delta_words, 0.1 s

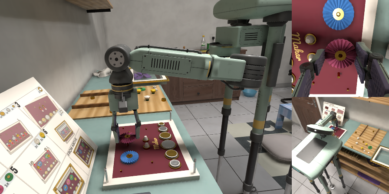R -78 320 527, 0 100 0, -100 0 -9, 52. Base. Camera 383, -2 35 94, 100 5 0

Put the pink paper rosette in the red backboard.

R down 3 away 1 close 8 B500500500
